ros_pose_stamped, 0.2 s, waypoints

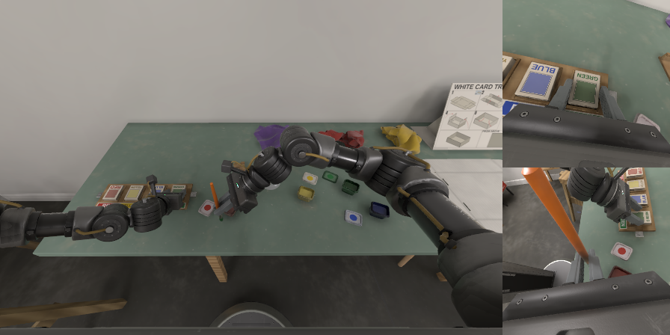R 409 95 151, -20 71 -68, 96 26 0, 10. L 549 291 31, 79 0 -62, 0 -100 -1, 51. Base. Head 0 48. Camera 129 0 641, 67 0 -74, 0 -100 0
right_pose: {position: {x: 0.4086, y: 0.0947, z: 0.1514}, orientation: {x: -0.556, y: -0.727, z: -0.243, w: 0.321}}
right_gripper: {position: 0.0103}
left_pose: {position: {x: 0.5488, y: 0.2909, z: 0.0306}, orientation: {x: -0.899, y: 0.003, z: -0.438, w: 0.003}}
left_gripper: {position: 0.0510}
base: {forward: 0.0000, left: 0.0000, turn_left: 0.000}
head: {pan: 0.000, tilt: 0.839}

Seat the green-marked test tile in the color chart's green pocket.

right_pose: {position: {x: 0.4087, y: 0.0948, z: 0.1514}, orientation: {x: -0.556, y: -0.727, z: -0.243, w: 0.321}}
right_gripper: {position: 0.0002}
left_pose: {position: {x: 0.5480, y: 0.2910, z: 0.0295}, orientation: {x: -0.901, y: 0.003, z: -0.434, w: 0.004}}
left_gripper: {position: 0.0660}
